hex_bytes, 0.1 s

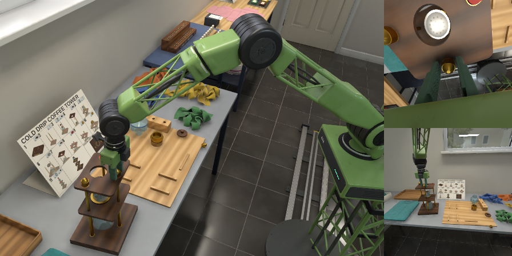R -166 871 796, 0 100 0, 31 0 95, 32. Base. Camera 1189, 7 63 78, 99 -10 0

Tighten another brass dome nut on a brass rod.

8008008008008007F8B02800800800
